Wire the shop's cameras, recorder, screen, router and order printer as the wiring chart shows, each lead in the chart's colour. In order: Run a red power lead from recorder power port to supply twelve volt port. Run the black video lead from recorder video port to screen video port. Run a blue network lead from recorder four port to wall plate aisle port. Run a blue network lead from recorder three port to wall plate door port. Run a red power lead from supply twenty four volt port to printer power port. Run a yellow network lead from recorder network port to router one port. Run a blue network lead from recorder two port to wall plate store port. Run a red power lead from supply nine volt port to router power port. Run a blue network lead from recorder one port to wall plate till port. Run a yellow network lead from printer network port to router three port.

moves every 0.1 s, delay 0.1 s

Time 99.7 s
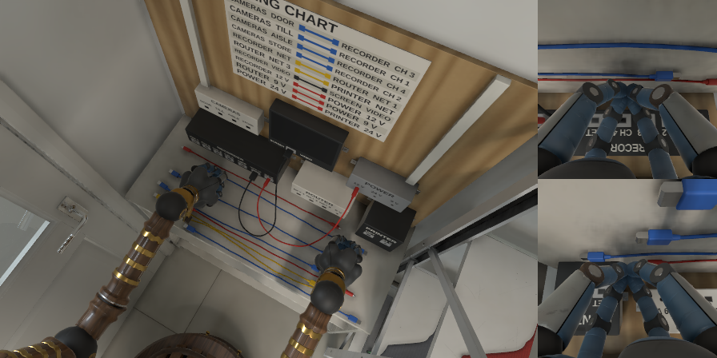C569 R560806313532572561462451578003t500489680i511500680m500511680r489500680e486764179 L459806369532572561414549488001t500510680i513500680m501489680r488499681e383764237

Ri493500496
Rr507501496 Li493501496
Rt500505497m501493496 Lt500496497
R501501502 L501501501m502507495
R503504507500500499500m500493496 L503505506i494501496r506499496
R505507510t500504497 L505508510m502507496
R505509510 L505508511i494501497
R505507509i494500496r506500496 L504507509
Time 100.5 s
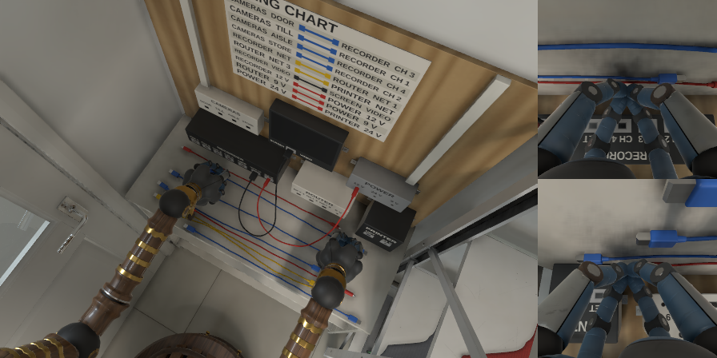C569 R562809316533572561461451578003t500489679i511500680m500512680r489501680e487764181 L460809373533572561414549488001t500510679i513500679m501489680r488499680e385763239

R503504506 L503504506r506499497
R502503504 L502503504
R502501504t500505498i493500497m500492497r507500497 L502502504m501506497
R502502504t500509496i488500494m500486494r513500494 L502502504m500507497r507499497
R501503502t500512494i482500491m500481491r518500491 L501503502t500492496i488501494m500512494r512500494
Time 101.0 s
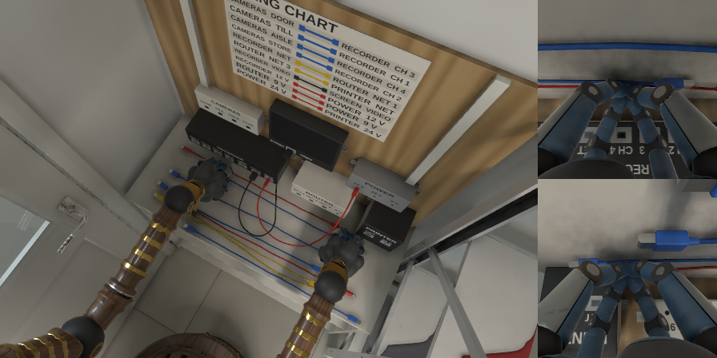C569 R564811320533572561461451578003t500489679i512500680m500511680r489500680e489763185 L462812376533572561414549488001t500510679i513500680m501490680r488499680e387762243

R499503497t500512494 L499503498t500488494i483501491m500517490r517500491
R495502490m500481490r518500490 L495502492i484500491m500517490r517500490
R491502484 L492501487i484501491
R489502481t500511494i482500490r519499490 L491501483m500518490r517501490
R490498483 L491501482t500489494i484501491
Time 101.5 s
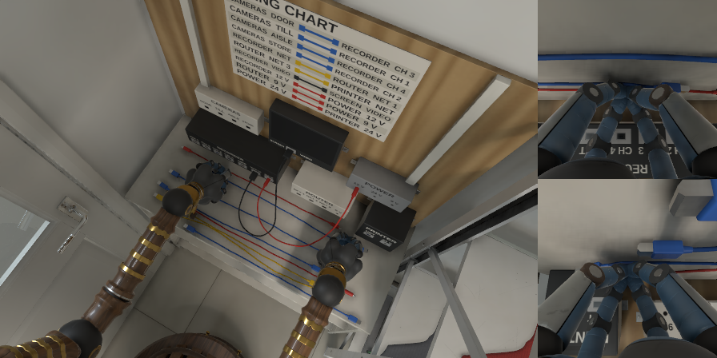C569 R562812316533572561461451578000t500491679i510500680m500510681r489501681e488764182 L461812373533572561414549488000t500508679i511499679m501490680r489499680e386763241

R494492490 L491500482
R497486495t500513493m500480489r519500489 L493496487t500488494i483500491r518501490
R498481497i481500489 L497490495
R498485497t500513493 L499484499m499518490
R499492498 L499482498
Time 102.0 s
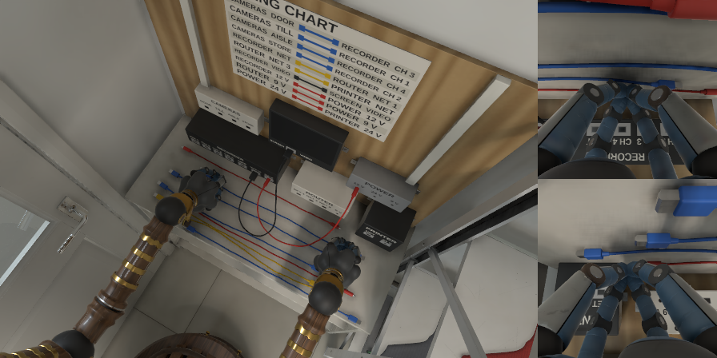C569 R559806312533572561461451578000t500490680i511500681m500510682r490500681e486765178 L457809368533572561414549488000t500508680i512500680m501490680r489499680e381764235

Rm500481488 L499486497
hold
Rt500510495i485500492m500485491r515500492
Rt500506497i491501496m500492495r509500495
Ri492501496r508501496 L499499499t500494497i491500496m499510495r510501496
Rt500505497m501492495 Lt500495497i493501496m499508495r508502496
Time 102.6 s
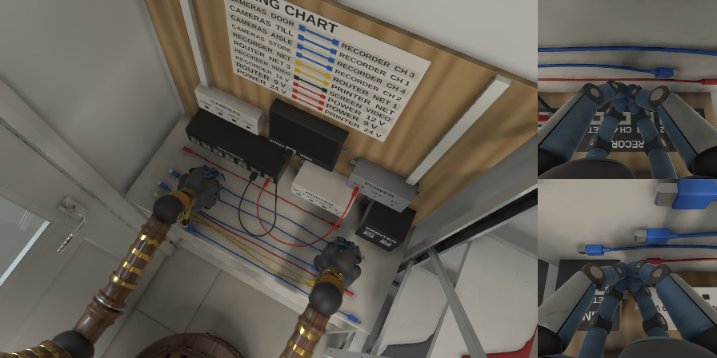C569 R559805312533572561461451578002t500490680i511500681m501511682r489501681e486765177 L457805367532572561414549488000t500509680i512500680m501490681r488499681e381764234

Lt500495497
Rm500491495r508500495
R499499499501501500500t500504497i493501495m500492495r507501495 L499498499500499500500t500496497i494500496m499507496r507501496
R499497498500505500500t500497498i501500497m500500497r499501497 L498497498500496500500t500503498i501500498m499499498r499501497
R498495496500509500500t500484501i512500499m500511498r488501499 L497495496500492500500t500517502i511500499m499488499r489501499
R498493494500511500500t500483500i517500499m500516498r483500499 L496493495500489500500t500520501i515500499m499482499r484501499
R498492493500514500500i514500500 L496491495500487500500t500512499m500485500
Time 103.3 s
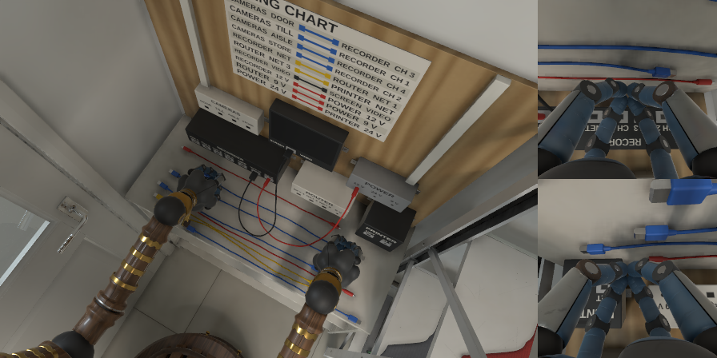C569 R559804311537572559467451581010t500484679i514500679m500514679r486501679e485765177 L456804366529572563415549483008t500515680i515500679m500487679r485500679e381764234

R498491493500517500500 L495490495500485500500r492500500
R497491493500518500500t500499499r497500500 L494491495500484501500i502500501
R497491493500518499500m500501500 L495491495500484501500r500499500
R498491494499518499500r500499500 L495490495500484500500
R499491495499518500500i499500500m500499500r501499500 L495491496500484500500m500501500r501500500
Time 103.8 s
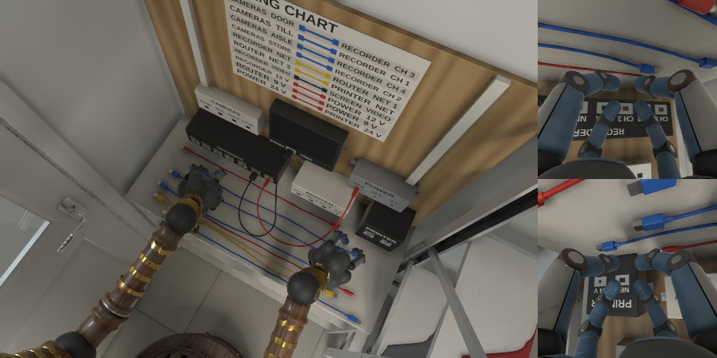C569 R559799307553572545493450587036t500472679i528500679m500528679r472501679e484765178 L453799364510572568423549460035t500527679i528500679m500473679r472500679e383764234

R500493496500518500500t500501500 L495493498501483501500
R500495498500518500500 L497494500501483501500
R501495499499518500500 L499495501500484500500
R502497500499518500500 L498498502499484500500
R503498502500518500500 L499499503499484500500
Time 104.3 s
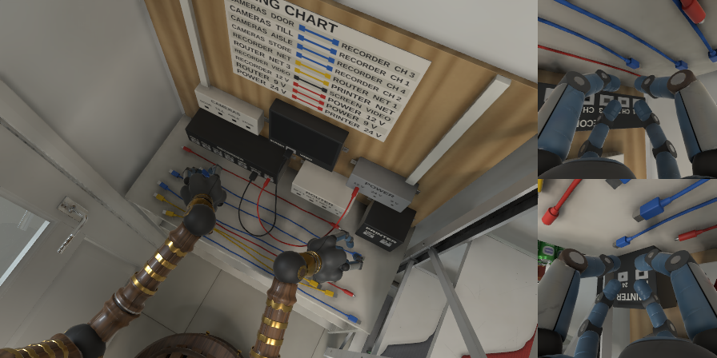C569 R560796304565572524523451584035t500473678i527500679m500527679r473500679e485763188 L450796364488572569439550438034t500527679i527500679m500473679r473500679e389763239

R504499503500519500500 L500499505500484500500
R504501504499519500500 L500500506500483500500e527490518
R505502506499518500500 L501502508500483501500
R506502506500517500500 L503503508500484501500
R506502506500518500500 L501503509500484500500
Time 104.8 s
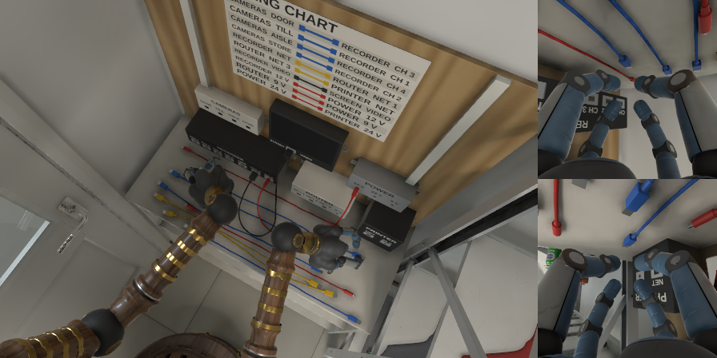C569 R562797306570571500551451571034t500473678i527500679m500527679r473500679e488758205 L450796367467572561461549422034t500527679i527500679m500474679r473500679e401758248

R505502507500517500500 L501502508500485500500
R504502506500515501500 L501502507500486500500
R504502504500513501500 L501502507500488500500
R504501504500511500500 L501501505499491499500
R502500503501507500500 L500500503499493499500
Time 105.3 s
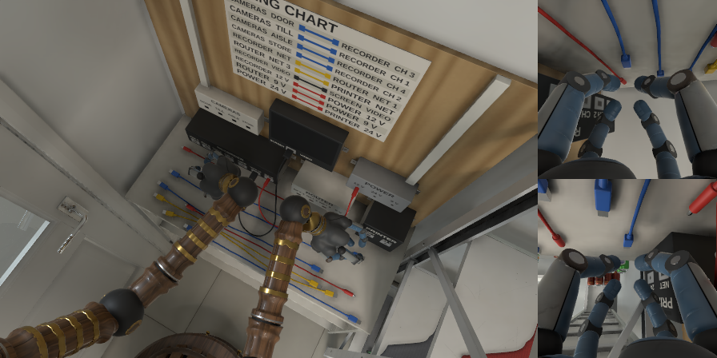C569 R565799309567571479570451552034t500473678i527500679m500527679r473500679e491749222 L450799372451571550484550415034t500527679i527500679m500474679r473500679e414751259

R500499500501503501500 L499500501500497500500
R499499498500501501500
hold
hold
R506506497500501500500 L496506503500499500500
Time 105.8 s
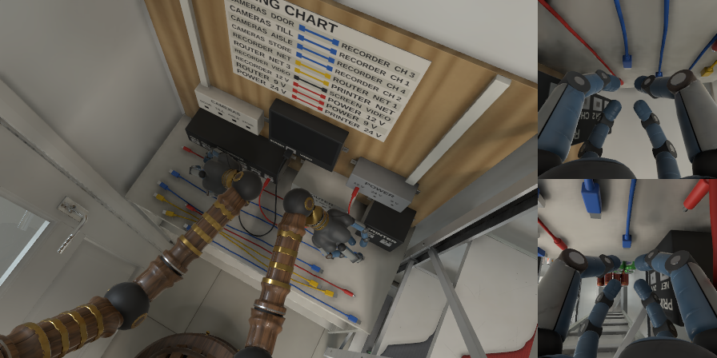C569 R566799309565572474573451547034t500473678i527500679m500527679r473500679e492746226 L450799372449572547490549414034t500527679i527500679m500474679r473500679e416748261

R511513495500503500500 L492513507500498500500
R511518494500503501500 L491518508500498500500
R507519495501502501500 L493520506500498499500
R504516496501501500500 L496516502
R501512497 L498511499
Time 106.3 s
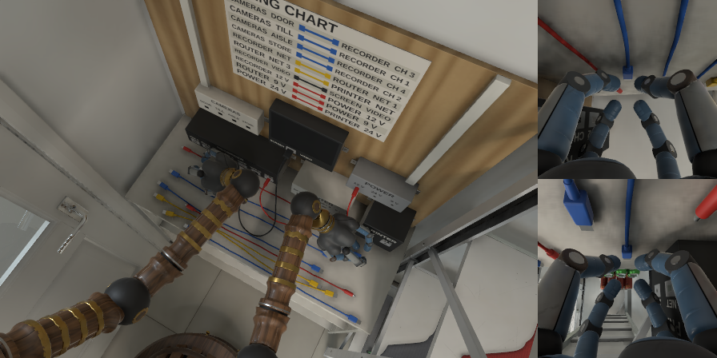C569 R570807307563572472575451544034t500473678i527500679m500527679r473500679e495745228 L447807376447572545493549413034t500527679i527500679m500474679r473500679e417747264

L499506498
R499501499 L499501499
hold
hold
Rt500499501 Lt500500501
hold
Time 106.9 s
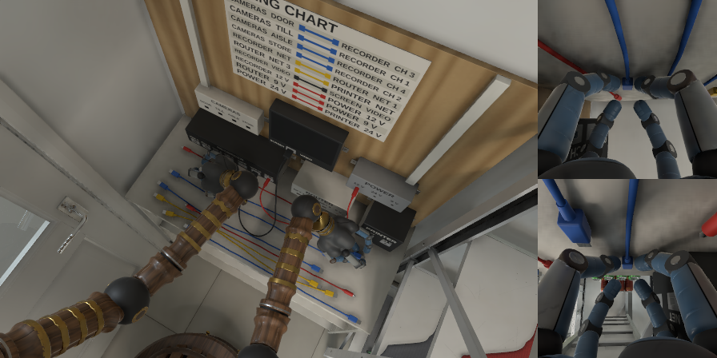C569 R571810307563572472575451544034t500474678i527500679m500527679r473500679e495744228 L446810376448572545493549413033t500526679i527500679m500474679r473500679e416747264

Rt500504501i495500500m500495500r506500500 Lt500496501i494500500m500505500r505500500
R500501499t500509500m500490500r510500500 L499501500t500495500
R500503499t500505500i494500500m500493500r505500500 L499502500t500494500i494500500m500505500r506500500
R499503499t500500499i499499500m500495500r506500500 L499502499t500499500i499500499m500506500r506500500
R499503499t500503499i495498498m500497498r504500498 L499503499t500501500m500505500r506500500
R500504498t500507497i490498495m500492495r510500495 L499504499t500497498i492502496m500505497r505500497
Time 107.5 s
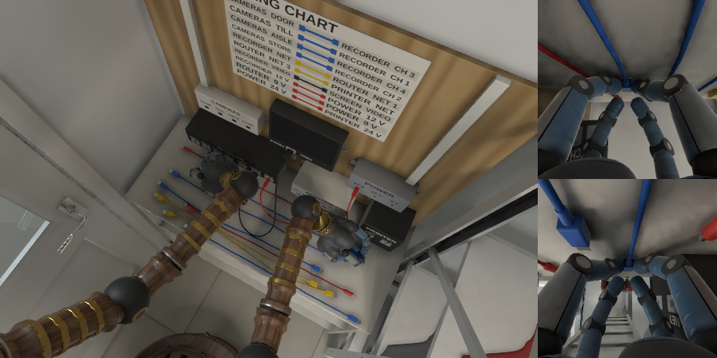C569 R571811307563572472575451544019t500480678i522503679m500519679r481500679e495744228 L446811376448572545493549413020t500520679i523498679m500480679r480500679e416747264

Rt500510496i485497492m500488493r513500492 L500504499t500494497i487503494m500508494r508500494
Ri485496492m500489494 Lt500491496i483503492m500511492r511500492
Rm499493497 L499502500t500493497i484505493m500508495r508500495
Li485507493
R500501499 Li487509493r503499498
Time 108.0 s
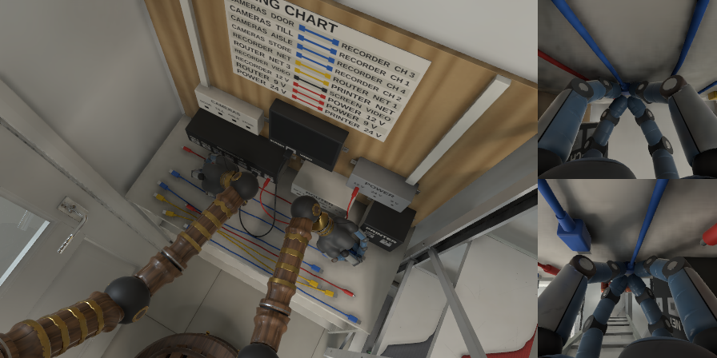C569 R571812307563572472575451544006t500485677i520506678m502510674r490499674e495744228 L447812376447572545493549413006t500516677i519494678m501490673r490501673e417747265

hold
Li486510493
hold
R500498499 L499498500
R500494499 L499493499
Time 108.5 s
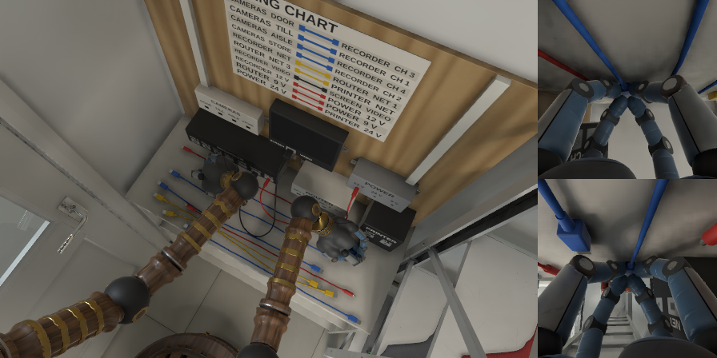C569 R571812307563572472575451544006t500485677i520506678m502510674r490499674e495744228 L447812376448572545493549413006t500516677i519494678m501490673r490502673e417747265

R499489499t500506497i488494494m498497498r503501498 L499489499
R499487498t500504498i491494496m498500500r501501500 L500488498t500496498i491510495m499498501r499498501
R499487498 L500487498t500499499i495509497m499495503r495498503
R499488499 L500487498t500498499
R499490500t500502499i494494498m499502501r499501501 L500490499t500495498
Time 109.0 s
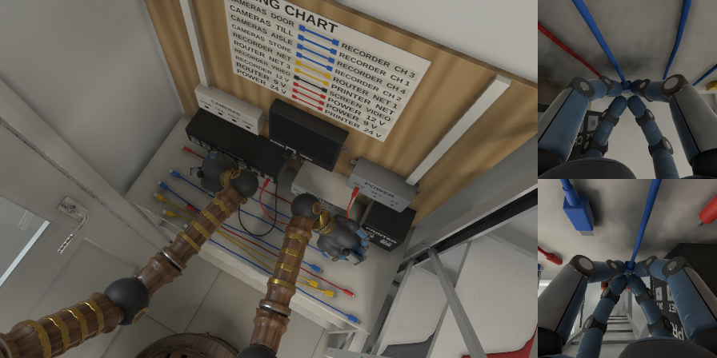C569 R570806307563572472575451544008t500484678i520506678m501511675r489499675e494745227 L447806376448572545493549413013t500520679i520498678m501487675r487501675e416747264

R499495500
Rt500503499
hold
hold
hold
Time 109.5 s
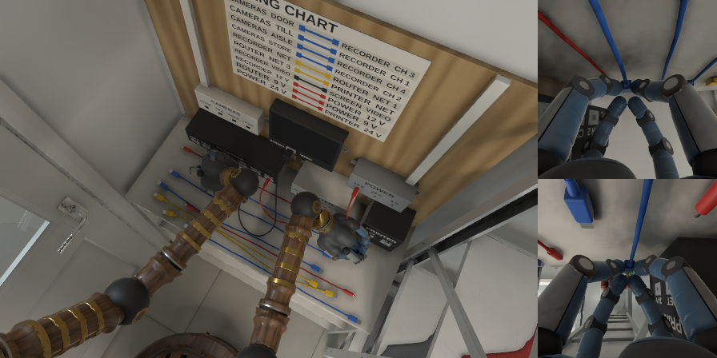C569 R570805307563572472575451544011t500482679i521505679m501513675r488499676e494745227 L447805376448572545493549413014t500520679i520498679m501486676r486500676e416747264

hold
L499498498
R499498498
L499499499
R499499499
hold
R499498499 L499498498
R496491493 L496491492
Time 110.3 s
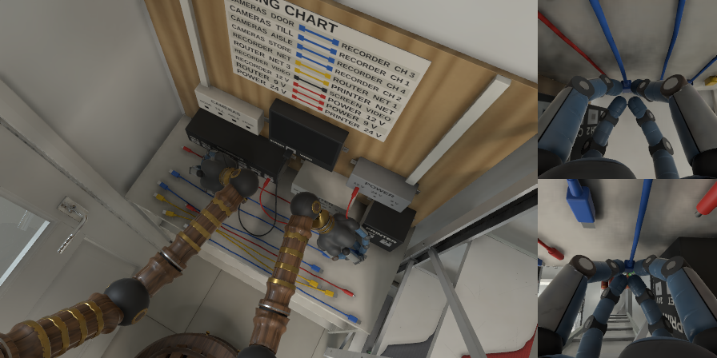C569 R570805307563572472575451544011t500482679i521505679m501513675r488499676e494745227 L447805375448572545493549413014t500520679i520498679m501486676r486500676e416747263

R491483486 L493484485
R487478480500499500500t500505497i492495496m499499499r501501499 L490479478t500494497i493505497m499500500r501500500
R484476476t500506497i490495495m499497499r503501498 L488477473500500501500t500493496i491506496m499502499r502500499
R480477471499497500500t500507496i489495494m499496498r504501497 L485478467i490506495m500503498r504500498
R478479467499495500500t500508496i488495494m499495498r505501497 L483479463t500492495i488506494m500505497r504500497
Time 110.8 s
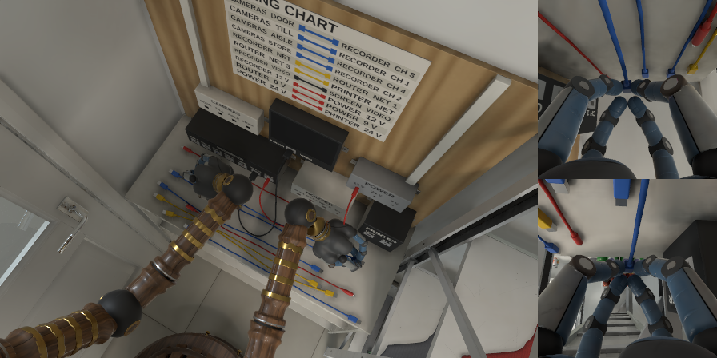C569 R565796299563573473575451544010t500483678i520505679m501512675r489499675e491751218 L443796366448572545492549413014t500519678i520498679m500486675r486500676e410753256

R476479466499494499500i486495493m499494497r506501497 L481478461500501501500t500492495i487507493m500505497r505500497
R473477467499492498500t500509495i485495492m499493496r507501496 L480476461501503502500t500491495i486507492m500505497r505500497
R470473470498489498500i486494493 L479473463501506502500i486508493r504499498
R467470474498487497500 L479470466501509503500
R466469481498486497500 L481471470502512503500i488508494
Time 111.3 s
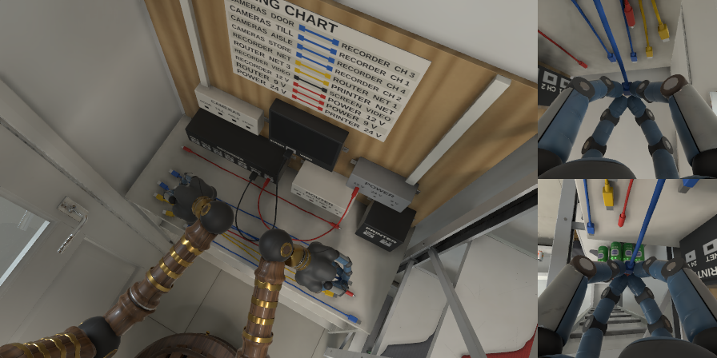C569 R551783282568572484566450556007t500484678i519506678m502510674r491498674e484761195 L433783346451571550487550415008t500517677i518497677m502490673r490502673e396761241

R466471487498484497500 L485475476502514503500
R466476496499483498500 L491482482501515502500
R468480503500483498500 L497488486501516501500
R469482509500483499500 L502494490501517501500
R470484512499482500500 L505498493500517501500t500495498i492509496m498499501r498498501
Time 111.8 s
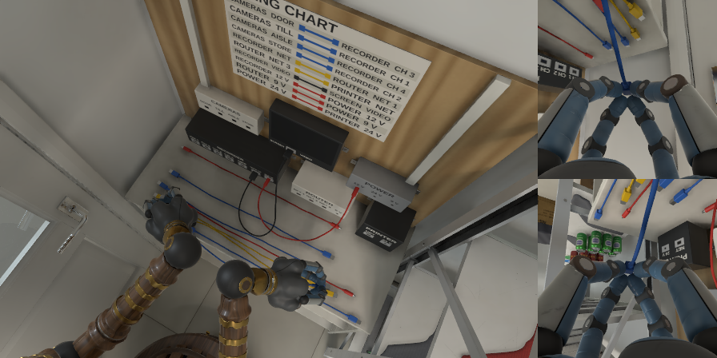C569 R533768278572569506543448574007t500484678i519506678m502510674r491498674e480764180 L427771334465569564462552423008t500518677i519496678m502490673r490502673e380765227

R471486516499482500500 L508499496500517500500t500494497i490509495m498500500r500498500
R473486519500483500500 L510499499500518500500t500494497i492509496m498499501r499498501
R475486524500482500500 L512499504500518500500t500494497i493507497m499499501r498499501
R478486527500482500500t500507496i489493494m498497498r504502498 L514499508500518500500t500495497i494507497m499497501r497499501
R479487528500482501500t500506497i490493495m498498499r502502499 L514500508500518500500t500494497i492507496m499499500r499499500
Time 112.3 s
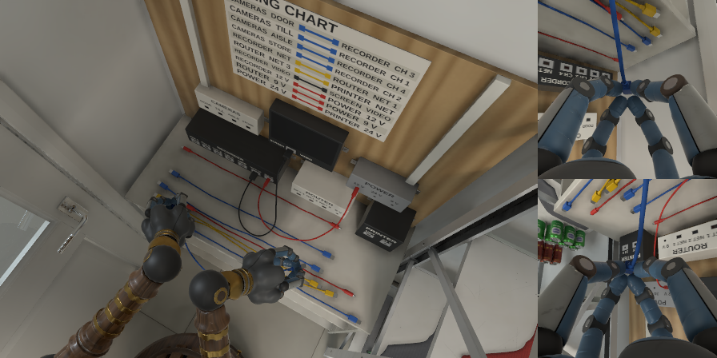C569 R517760289566569529515449585007t500484678i519506678m502510674r491498674e478765179 L433770333487569571438551440011t500519678i520497679m501488674r488501674e371765221

R478488526500482501500t500507496i488493494m498497498r504502498 L513502507500518500500t500493496i490507495m500502499r502500499
R476490523499482500500t500508496i487493493m498495497r505502497 L511504505500518500500t500492496i489508494m500504498r504500498
R475491521498482500500i486493493m499494497r506502497 L509505504500518500500t500491495i487508493m500505497r505500497
R475493519498482500500 L507507503500517500500i486508492m500505497r505499497
R474496517498482500500t500509495 L507510504500517501500r504499498
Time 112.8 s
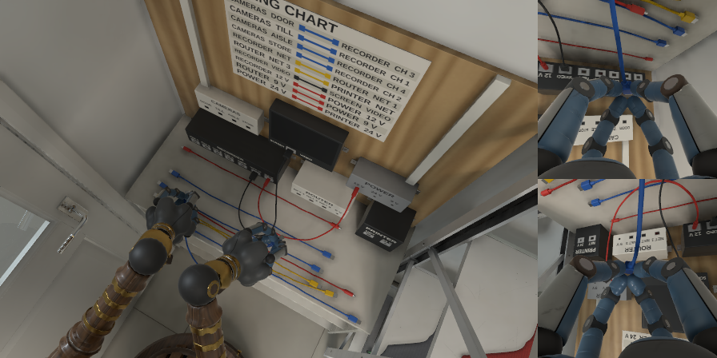C569 R503754304553570548486452586007t500484678i519506678m502510674r491498674e478764185 L441772338511569571421550464010t500519678i519497679m501489674r489501674e368765218

R474498515497482499500 L512514514500517502500i487509493
R476500515497483499500 L517516525500515501500
R484502519498486499500 L519517530500512501500
R494502524498490499500 L519519530500510501500
R502503524499494500500 L517519528500506500500
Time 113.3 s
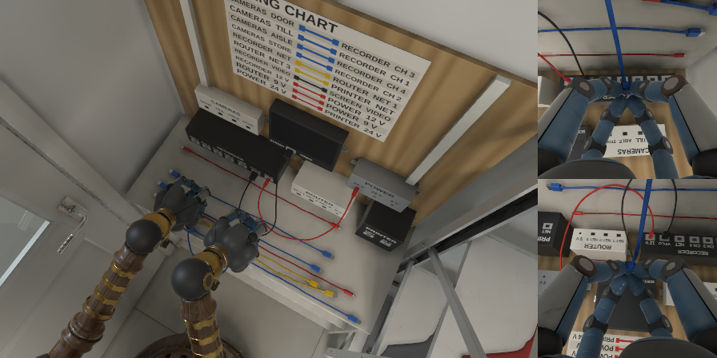C569 R490754315537572558458457580007t500484678i519506678m502510674r491498674e478763189 L449780348529570565413547488009t500519678i519497678m502490673r490502673e371765222

R506503522500496500500 L516518527500503500500
R509503520 L515518526
R510503518e500496513 L514518525
R510503515 L512516521
R508502511 L509513516
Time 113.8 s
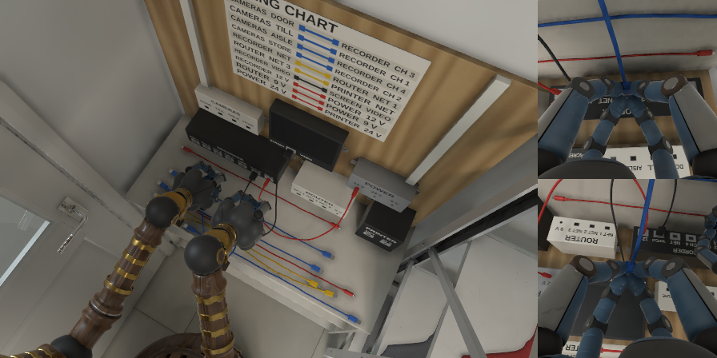C569 R493756328534573560453459578007t500484678i519506678m502510674r491498674e479760198 L458791364533571563412547493009t500519678i519497678m502490673r490502673e381764233

R504501506t500507496i489493494m498497498r503502498 L505506508
Rt500506497i491493495m498499499r501502499 L502501501
R500498498 Lt500493496i490509495m498501500r500498500
Lt500496498i494507497m498496502r496498502
Rt500503498i494493497m499502501r499501501 Lt500497499i495507498m498495503r495498503
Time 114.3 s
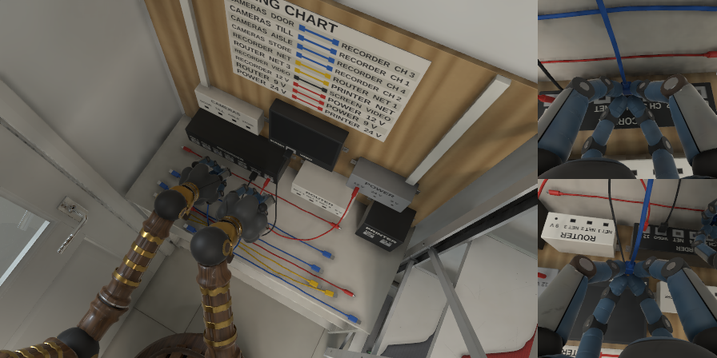C569 R495757332534573560453458578008t500484678i519506678m501511675r490499675e479760200 L461795368532571563412547493009t500519678i519497678m502490673r490502673e384764236

Lt500495498
R501500499
Rm499500500 L501499499
L501499499
hold
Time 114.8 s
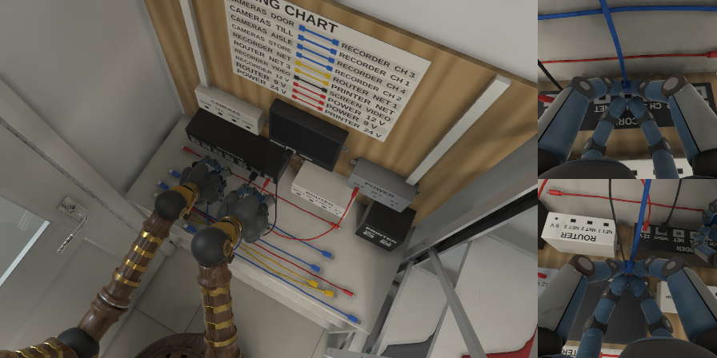C569 R495757332534573560453458578011t500482678i519505678m501513676r489499676e479760200 L461795368532571563412547493014t500520679i520498679m500485676r486500676e385764236

hold
L503497506498501499500t500494496i493506496m500501499r501500499
L507495513496501499500
L508496514t500493497i492506496m500502499r502500499
L506498511498500500500t500494497m500501500r501500500
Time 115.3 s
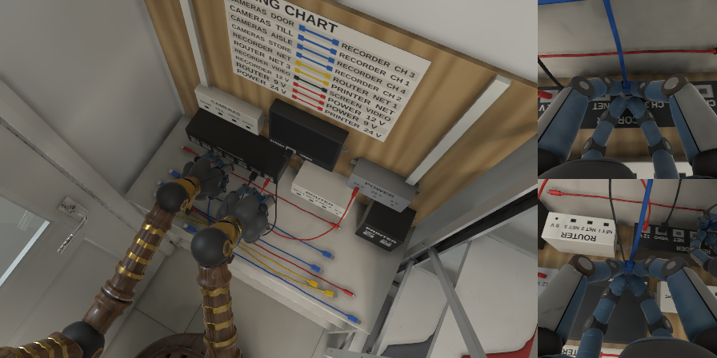C569 R495757331534573560453458578011t500482678i519505678m501513676r489499676e479760200 L463794372534572560412547492013t500519678i520498679m500486675r486500675e388763240

L503498507
R500499498 L502498503
L502498502
L502498502
L502499501
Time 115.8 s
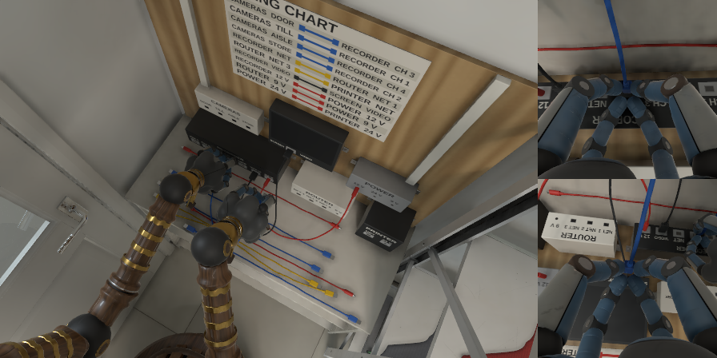C569 R495757331534573560453458578011t500482678i519505678m501513676r489499676e479760200 L465794376534573559412547492013t500519678i521498679m500487675r487500675e391761244

hold
Rt500505498i494495498 Lt500493497i490506496m500502499r502500499
Lt500492496i488506494m500504498r503500498
Lt500491495i487507493m500505497r505500497
Lt500489494i483507491m500507496r507500496
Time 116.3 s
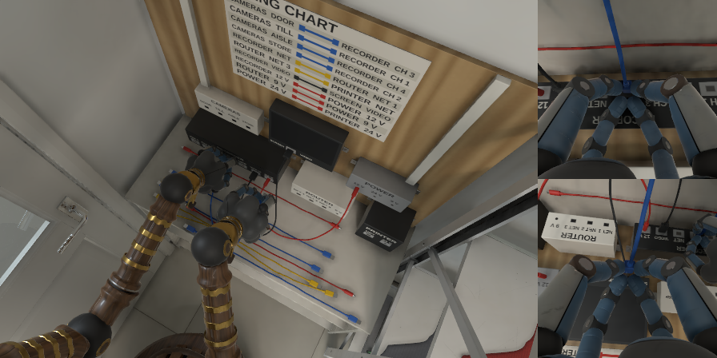C569 R495757331534573560453458578011t500483679i520505679m501513676r489499676e479760200 L465794376534573559412547492011t500519678i520498679m501488674r488500674e392761244

Ri493496496 Lt500483490i474507484m499515490r515499490
Lt500478486i467508478m499521485r521499485
L501499500
L501499501t500479486i468510478
L501499502t500479487
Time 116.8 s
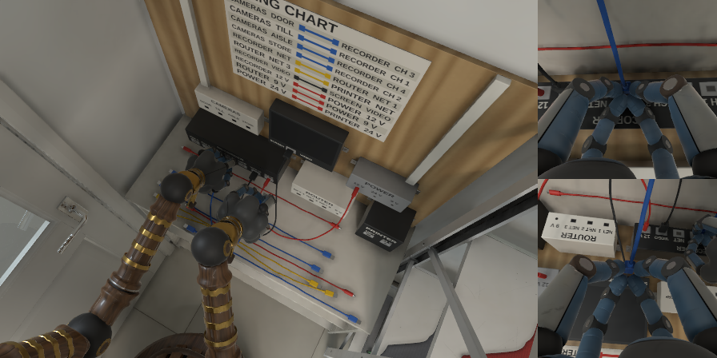C569 R495757331534573560453458578011t500483678i520505678m501513676r489499676e479760200 L465794376534573559412547492004t500517677i518496678m504493671r494503671e392761244

L502499503
hold
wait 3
L501499502i468511478
L502500503
L503501504
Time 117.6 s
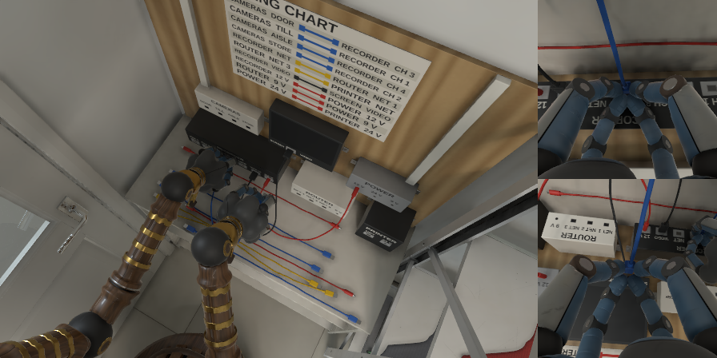C569 R495757331534573560453458578010t500483678i520506678m501513676r489499676e479760200 L465794377534574559412547492004t500517677i518496678m504493671r494503671e392761245

L503501506
L503501506
L504501506
L504502507
L504502507t500479487i467504478m496517488
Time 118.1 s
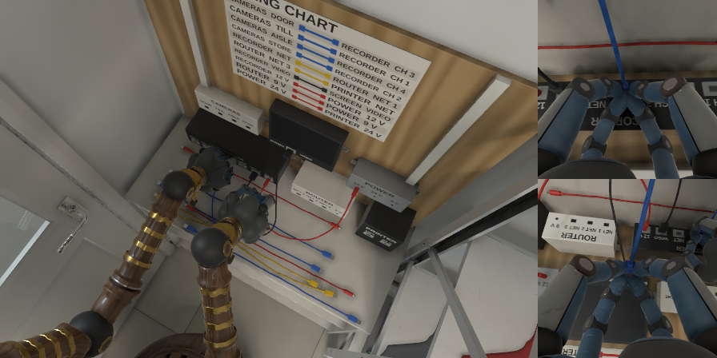C569 R495757331534573560453458578010t500483678i520506678m501513676r489499676e479760200 L466795378534574559412547491004t500517677i518496678m504494671r494504671e393760246

hold
hold
hold
hold
L502501502
L500501499t500486492i477503486m497511493r511497493
